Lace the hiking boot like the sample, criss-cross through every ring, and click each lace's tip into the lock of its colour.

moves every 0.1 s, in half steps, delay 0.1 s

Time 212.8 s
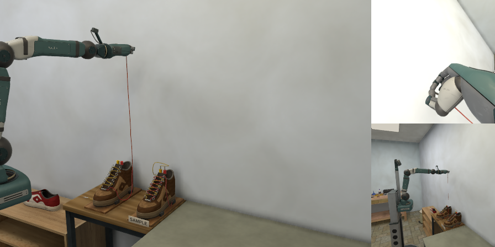C515 R431538699508509599599506491000t518538606i519551608m507544567e338533583

R505640506487498499500t500504498
R503638501483498497500m500500499
R502638499481498497500
R502640499481498497500
R503638501480498496500
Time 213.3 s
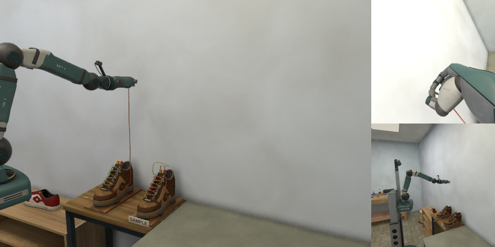C515 R432577700507522597600503492000t518538606i519552608m507544565e344534589

R503638501480496496500
R502638499480496496500
R504638498480496496500
R504640498481496497500t500503499
R502638499480496496500
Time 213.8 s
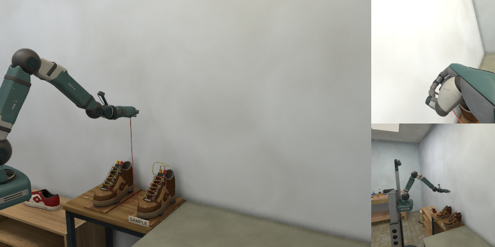C515 R433615700506539592600497495000t518538606i519552608m507544565e354540601

R501636497477494493500
R498632495465488490500
R495626489452482486500t501504498
R492616486444476483500
R489606485442470482500
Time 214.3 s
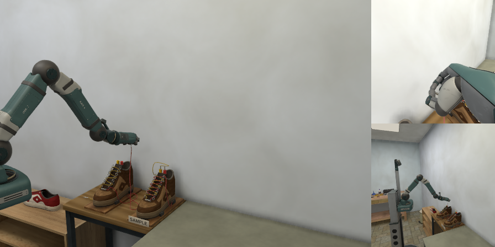C515 R432652698501566575599488509000t518538606i519552608m507544565e367552614

R489600485440466483500
R489600485442462482500
R488602483445458485500
R484604479448458486500m500501499
R481602467456462489500t500503499
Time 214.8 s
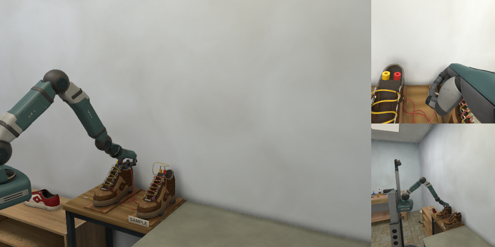C515 R428681692496595530587489548000t518538606i519552608m507544565e373561621

R477598453466470493500i501496498
R471590441478480495500i500497498m500499501
R469584435487488495500t500502499m500499502
R468580433491492495500m500499503
R470580433492494497500
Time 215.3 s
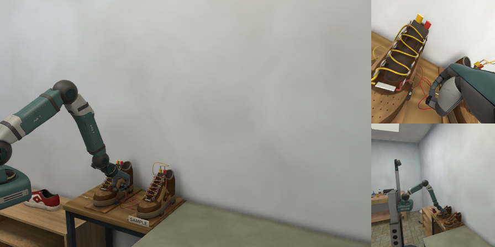C515 R421706677498600506574497567000t518538606i519552608m507544566e379572627

R473576440492494497500
R478570451492494497500
R487554471
R495538489
R499520498
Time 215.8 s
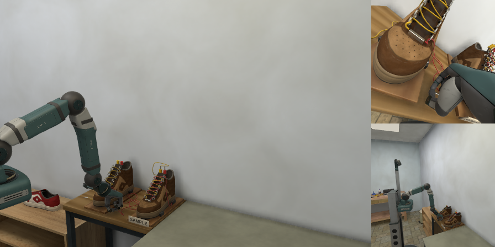C515 R415724664500600500571500571000t518538606i519552608m507544567e385584629

hold
hold
Ri500498499
Rt500501500i500499500
Rt500499500i500501500
Rt500496500i500503500
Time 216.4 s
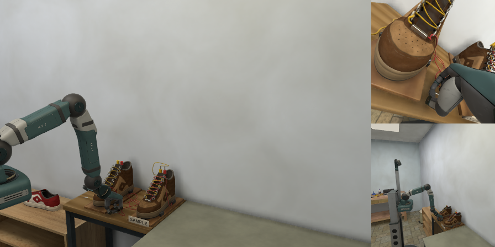C515 R415726664500600500571500571000t518538606i519552608m507544567e386587630

Rt500494500i499505500
Ri499509499m500500502
Rt500498500i499507499
Rm500500502
Rt500501500i500501500m500500502
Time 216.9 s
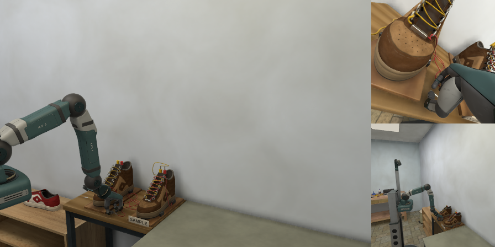C515 R415726664500600500571500571004t518532606i518560608m507544569e386587630

Rm500500502
R502500499m500500502
R506500495500502500500m500500502
R510498489500504500500m499500502
R513498485500504500500m499500502
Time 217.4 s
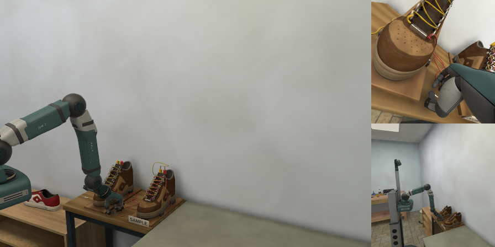C515 R416726664500600500571500570004t518533606i518561608m507544571e386587629

R513500485500504500500m500500502
R514502487500504500500
R514502487500504500500m500500501
R509502491
hold
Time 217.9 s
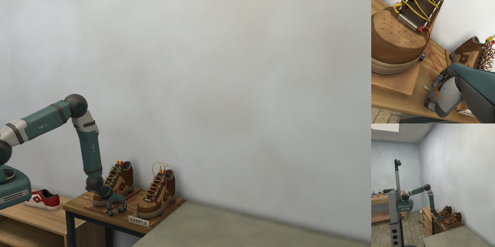C515 R419726660500600500574500567004t518533606i518561608m506543574e388587627

hold
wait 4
Rt500504500i500495500
R501502497
Rt500504500
Ri501495500
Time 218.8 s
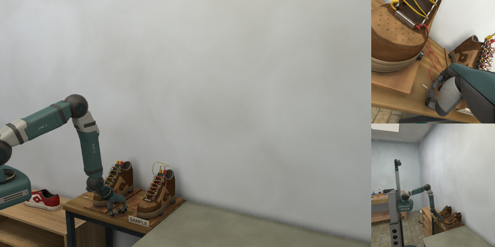C515 R420726660501600500574499567000t518536606i518557608m506543574e389587627

hold
Rt500502500i501496500
Ri500496500
Ri500498500
Rt500501499i500498499
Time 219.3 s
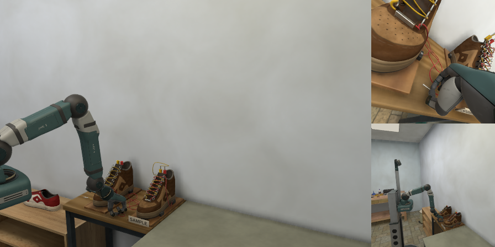C515 R420726660501600500574499567000t518538607i519553608m506543574e389587627

Rt500504498i501496498m500500497
hold
Rm500500497
Rt500503498m500500497
Rm500500497
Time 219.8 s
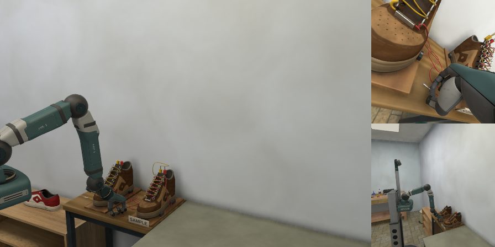C515 R420726660501600500574499567000t518539606i520553608m506543571e389587627

Rm500500497
hold
Rm500500497
hold
hold
Rm500501498
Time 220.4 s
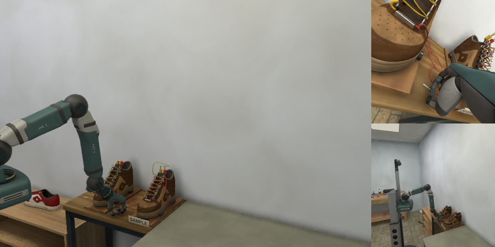C515 R420726660501600500574499567000t518539606i520553608m506543566e389587627

hold
hold
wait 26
R499464503502500499500
R499426512505498496500
R498408534513494485500
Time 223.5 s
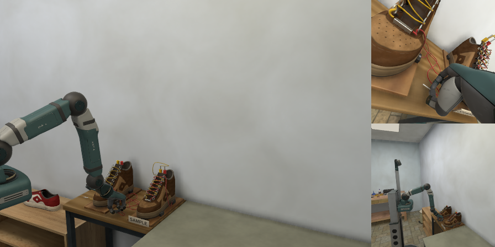C515 R420721661501600501574498567000t518539606i520553608m506544564e388584626

R497406561521488478500
R493410578525486473500
R486416581527484472500
R463442569526484475500
R440474556521482479500
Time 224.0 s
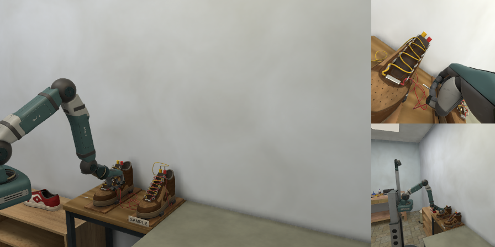C515 R418697678521595522562469572000t518539606i520553608m506544564e378571626

R431498546516482486500
R437510541512484492500
R463518534505490498500
R486522526502494499500
R497514517
